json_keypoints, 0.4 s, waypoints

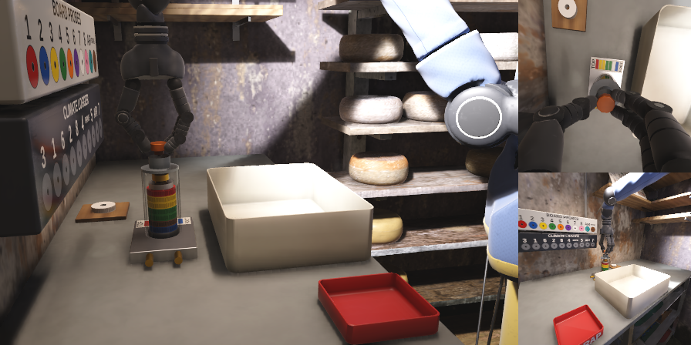R 528 -732 1066, -1 -1 -100, -72 69 0, 21, tips 0 -23 177, 15 20 178, -15 21 178. Base. Camera 1162 -108 1222, -82 -52 -24, -53 85 -1
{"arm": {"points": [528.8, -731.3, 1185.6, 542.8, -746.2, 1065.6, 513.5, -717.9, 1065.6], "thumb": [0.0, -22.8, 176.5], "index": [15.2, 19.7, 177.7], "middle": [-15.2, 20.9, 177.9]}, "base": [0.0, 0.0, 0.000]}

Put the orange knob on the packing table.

{"arm": {"points": [529.9, -729.2, 1186.4, 542.1, -729.3, 1066.4, 516.1, -729.4, 1066.5], "thumb": [0.0, -11.1, 172.5], "index": [15.2, 13.0, 175.6], "middle": [-15.2, 12.8, 175.2]}}
